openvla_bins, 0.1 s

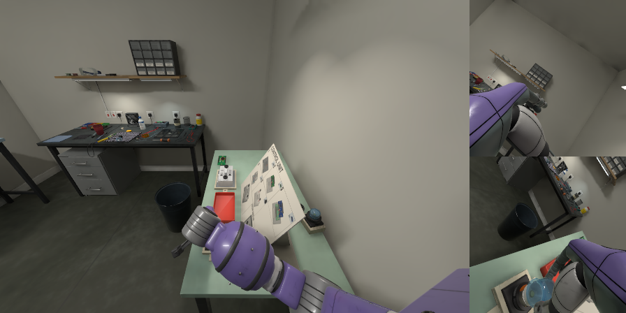R -80 265 559, 28 75 60, -44 -46 77, 22, tips 15 19 125, 15 69 125, 7 45 63, -10 42 56. L -437 52 262, 74 -22 63, 59 66 -46, 96, tips 15 12 123, 21 -106 124, 4 -106 125, -13 -107 122. Base. Head -20 30. Camera 585, 0 -87 -50

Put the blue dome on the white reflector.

128 131 129 128 128 128 19 128 128 128 128 128 128 128 128 128 128 128 128 128 128 128 128 128 128 255 128 128 128 128 128 128 128 128 128 128 128 128 128 128 128 128 128
